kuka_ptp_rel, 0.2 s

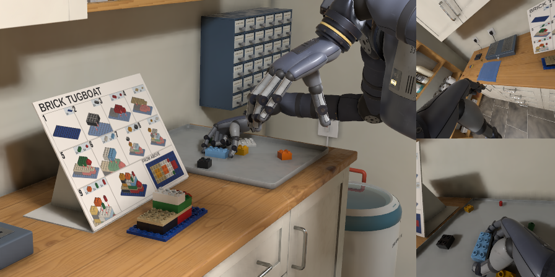R joints -26 39 43 82 93 -51 -3, 380 -589 17, 43 56 -71, 79 -61 0, 48, tips 16 4 124, 15 89 125, 6 45 64, -10 42 57, -22 42 51. L joints 98 73 -73 128 -104 86 -126, 460 283 329, 0 0 -100, -100 0 0, 96, tips 15 12 123, 21 -106 124, 4 -106 125, -13 -107 122, -28 -104 102. Torso joints 804. Camera 800 1292 589, -20 -94 -27, -98 20 2

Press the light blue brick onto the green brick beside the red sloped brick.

R: GRIP(61.7)
R: SET_thumb({thumb_x 0.3, thumb_y -4.6, thumb_z -0.8})
R: SET_index({index_x 0.7, index_y 6.4, index_z -0.9})
R: SET_middle({middle_x 0.0, middle_y 0.0, middle_z 2.8})
R: SET_ring({ring_x -0.3, ring_y 0.2, ring_z 3.4})
R: SET_little({little_x 0.0, little_y -0.2, little_z 2.6})
